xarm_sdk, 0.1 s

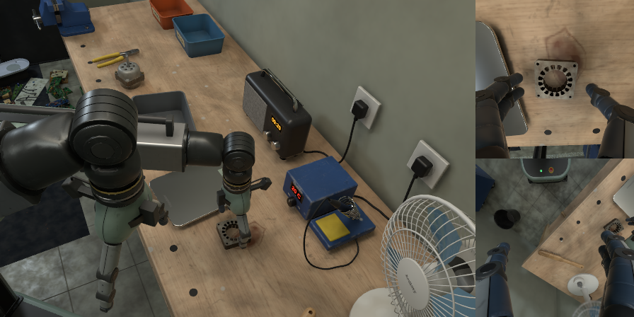R 530 66 308, 0 0 -100, 0 100 0, 126, tips 0 -75 146, 12 74 147, -12 74 147. L 609 349 45, 2 2 -100, 64 -77 0, 91, tips 0 55 146, 12 -53 147, -12 -53 147. Camera 732 -189 830, -17 68 -71, 95 31 7
right.set_servo_cartesian([530.4, 66.3, 308.3, 180.0, 0.1, 180.0])
right.set_gripper_position(850)
right.move_thumb(0.0, -74.9, 145.6)
right.move_index(11.5, 73.6, 146.8)
right.move_middle(-11.5, 73.6, 146.8)
left.set_servo_cartesian([608.6, 349.4, 44.8, -179.9, -1.9, 39.5])
left.set_gripper_position(614)
left.move_thumb(0.0, 54.8, 145.7)
left.move_index(11.5, -53.4, 146.8)
left.move_middle(-11.5, -53.3, 146.9)

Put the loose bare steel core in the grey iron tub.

right.set_servo_cartesian([530.5, 66.3, 308.2, 179.9, 0.1, 180.0])
left.set_servo_cartesian([608.4, 350.2, 23.5, -179.9, -1.9, 39.5])
left.set_gripper_position(445)
left.move_thumb(0.0, 40.6, 145.8)
left.move_index(11.5, -41.5, 146.8)
left.move_middle(-11.5, -42.0, 146.9)
